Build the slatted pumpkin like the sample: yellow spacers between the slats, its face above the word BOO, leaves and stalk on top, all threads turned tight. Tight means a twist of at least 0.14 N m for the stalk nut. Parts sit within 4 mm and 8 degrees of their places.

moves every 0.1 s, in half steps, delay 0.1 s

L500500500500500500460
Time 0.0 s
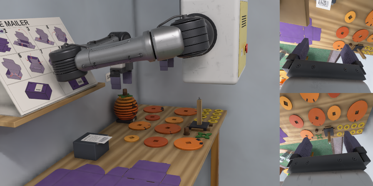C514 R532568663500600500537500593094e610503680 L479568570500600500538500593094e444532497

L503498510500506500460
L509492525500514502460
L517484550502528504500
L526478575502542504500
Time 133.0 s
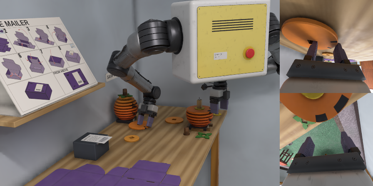C514 R592617626500600500569500572078e673563637 L499640651473588462582500443048e474552614

L546478510498484500500
L574490513500476500500
L584498513500474500500e557512517
L568512511500478500500e554516513
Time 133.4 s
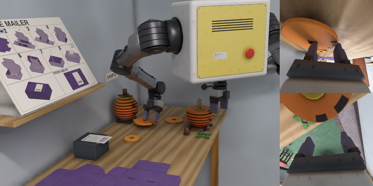C514 R592617626500600500569500572078e673563637 L510636653478588459589500454048e478551616

L543522508500484500500
L521530503
L506526501500498500513
L500518500
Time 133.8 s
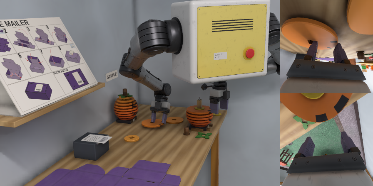C514 R592617626500600500569500572078e673563637 L518641655482588456593500462048e488555618

L498506500502500500500
hold
hold
hold
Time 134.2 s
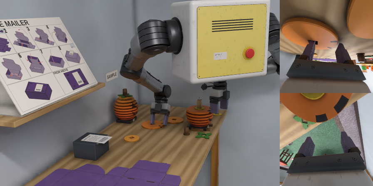C514 R592617626500600500569500572078e673563637 L518642655482588457593500462061e489557618

R516500514500500500486 L500496500
R533500534e534468496 L500492500
R554502561e551450489 L500488502
R568504586 L502484502
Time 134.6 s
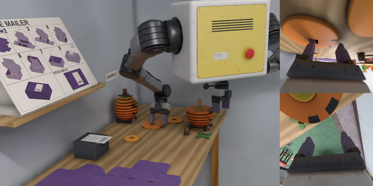C514 R596618631500600500569500573078e676560636 L518641655482588457593500462061e488556618

R558510607500498500500 L500480502
R538516620 L500480500
R504524625 L498480500
R478530624 L498482500
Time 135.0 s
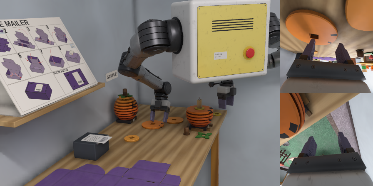C514 R607620653500600500568500573064e683551635 L518637655482588457593500462061e486554618

R459534622 L500486500
R451536621502498500500e419522547 L498492500
R449536620e411520546 L500496500
R451536617e405520543
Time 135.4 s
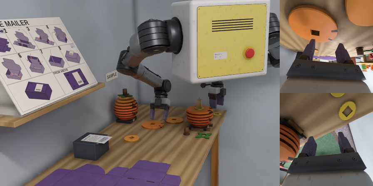C514 R599627679500600500568500574064e671555643 L518635655482588457593500462061e485552618

R454534609e402518537
R458532596500498500500
R470530566
R482532535
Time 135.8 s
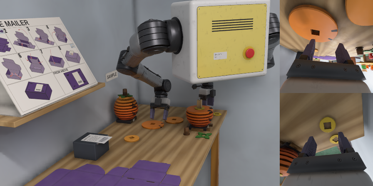C514 R590634700500600499567501574064e651559650 L518635655482588457593500462061e485552618

R493522511
R498510500
L500500500
hold
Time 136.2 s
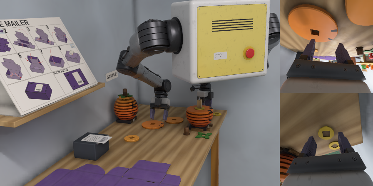C514 R589638703500600500567501574064e644561651 L518635655482588457593500462061e485552618

hold
R498516500
R498530500
R498536498
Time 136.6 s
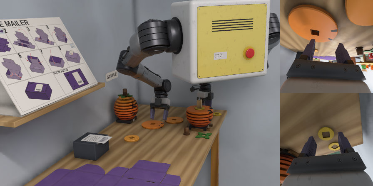C514 R589640703500600500567500574064e644561651 L518635655482588457593500462061e485552618

R498532498
R500520500
hold
hold
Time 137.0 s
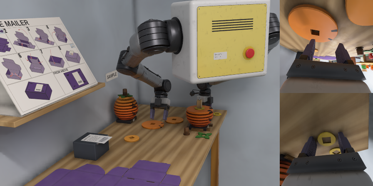C514 R589645703500600500567500574064e641564650 L518635655482588457593500462061e485552618

R500500500500500500483
hold
hold
hold
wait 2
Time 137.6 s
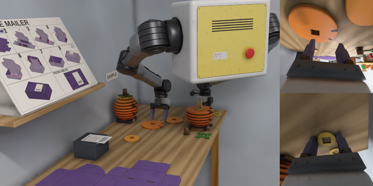C514 R589645703500600500567500574052e641565650 L518635655482588457593500462061e485552618

hold
hold
R500500500500500500496
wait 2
R498480500 L499498494
R491462495 L501496490504500498500
R468456484502496500500 L500492484508500497500
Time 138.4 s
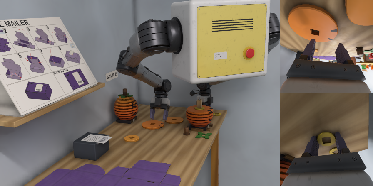C514 R588644703500600500567500574051e641564650 L518635654482588457593500462061e484552618

R437464468500490500500 L499490478510500497500
R409470451500486500500e467492512 L498488468513500494500e452476490
R392474442500484500500 L499484464515500494500
R385478438500482500500 L501480458517500492500
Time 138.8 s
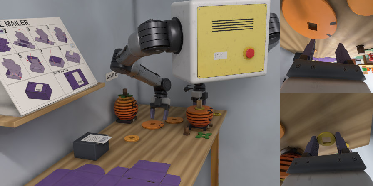C514 R577636697500600500563500578051e640562652 L518633650485592463593500462061e476549616

R385478438498482500500 L502478453519500491500
R385478438500482500500 L501478449521500491500
R385478438500482500500e420498502 L501478449521500491500
R387478440500482500500e415494499 L502478451521500491500
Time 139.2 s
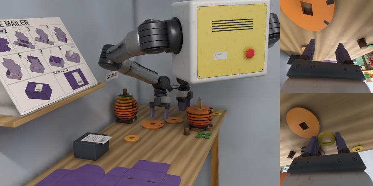C514 R554631684500600500552500585051e626563653 L518629641490597477592501462061e464544612

R387476440500482500500e410496494 L502478451519500491500
R385476440500482500500e406496488 L502480455517500492500
R387478440500484500500e403494482 L501482460515500492500
R396478445500484500500e409490480 L502486469513500494500
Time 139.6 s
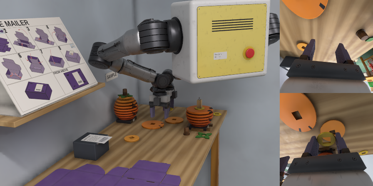C514 R530626671500600500541500591051e607562652 L519624631496599491593500462061e454540606

R413482453500486502500 L501488476511500494500
R442496469 L502492482508500497500
R470508484500496500500 L500494488504500498500
R489510493
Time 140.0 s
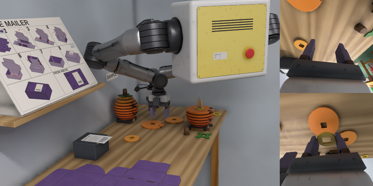C514 R512623662499600500532500595051e591560648 L519621625499600499593500462061e449540602

L502500500
hold
hold
hold
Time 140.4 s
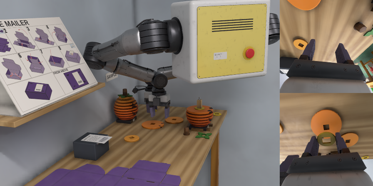C514 R510624661500600500531500595051e589561646 L519621624500600500593500462061e449540601

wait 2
R500518500
R500538500
R500564498
R500576498
